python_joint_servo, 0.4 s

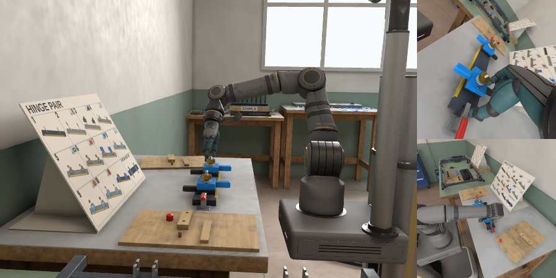R joints -85 -32 -95 104 7 71 -92, 409 -68 66, 2 1 -100, 22 97 2, 40, tips 12 3 104, 10 75 105, 6 36 62. Torso joints 402. Base. Camera 334 1144 327, 7 -98 -17, -100 -7 2
arm.servo_j([-1.479, -0.555, -1.666, 1.807, 0.117, 1.244, -1.603])
arm.gripper.move(0.040)
arm.move_thumb(0.012, 0.003, 0.104)
arm.move_index(0.010, 0.075, 0.105)
arm.move_middle(0.006, 0.036, 0.062)
torso.move(0.402)
base.move(0.000, 0.000, 0.000)

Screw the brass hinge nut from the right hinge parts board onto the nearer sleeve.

arm.servo_j([-1.498, -0.570, -1.684, 1.787, 0.100, 1.265, -1.613])
arm.gripper.move(0.037)
arm.move_index(0.017, 0.069, 0.107)
base.move(-0.001, 0.000, 0.000)
